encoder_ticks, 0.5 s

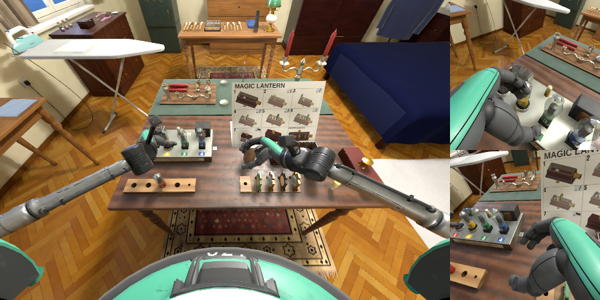R joints 15 59 -43 126 37 -32 78, 403 -65 206, 1 74 -67, 100 -2 -1, 52, tips 15 13 124, 24 80 125, 6 80 125, -10 40 66, -21 39 60. L joints 21 56 -48 119 -4 -65 133, 504 218 183, 58 -39 -72, -58 -81 -3, 52, tips 15 -13 125, 24 -80 125, 7 -81 126, -10 -39 64, -22 -39 58. Torso joints 368. Base. Head 0 50. Camera 87 0 640, 62 0 -78, 0 -100 0
2216,2721,1561,3484,2468,1678,2936,52,15,13,124,24,80,125,6,80,125,-10,40,66,-21,39,60,2282,2687,1504,3404,2007,1305,3565,52,15,-13,125,24,-80,125,7,-81,126,-10,-39,64,-22,-39,58,368,0,0,2048,2047,2616

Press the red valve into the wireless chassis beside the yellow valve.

2216,2719,1560,3481,2467,1679,2936,52,15,13,124,24,80,125,6,80,125,-10,40,66,-21,40,59,2106,2696,1505,3523,1842,1028,3823,52,15,-13,125,24,-80,125,7,-80,126,-10,-40,66,-21,-39,59,369,0,0,2048,2047,2616
